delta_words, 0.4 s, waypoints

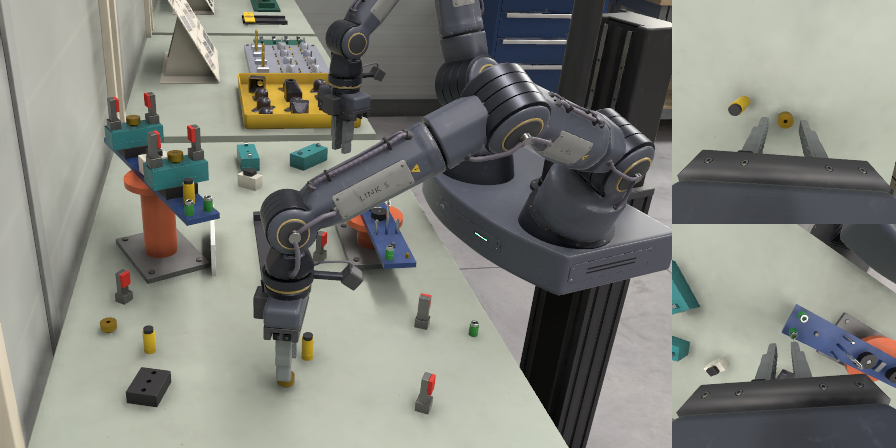R 36 546 1447, 0 100 0, 67 0 -74, 19. L -41 646 836, 0 100 -1, -10 -1 -99, 44. Base. Camera 1536, 2 45 89, 100 -4 0

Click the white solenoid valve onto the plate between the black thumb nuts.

R left 153 down 24 away 58 ccw 14 open 22 L left 1 down 1 B500500500
